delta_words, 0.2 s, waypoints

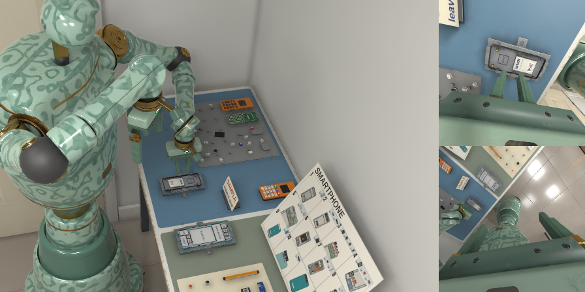R -105 955 998, 0 100 0, -31 0 -95, 110. L -24 1402 1342, -1 100 1, -95 -1 -30, 24. Base. Camera 1465, 5 69 72, 100 -7 0

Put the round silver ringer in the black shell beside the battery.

R away 1 L right 29 up 2 away 37 tipaway 1 ccw 3 tipleft 1 B500500500
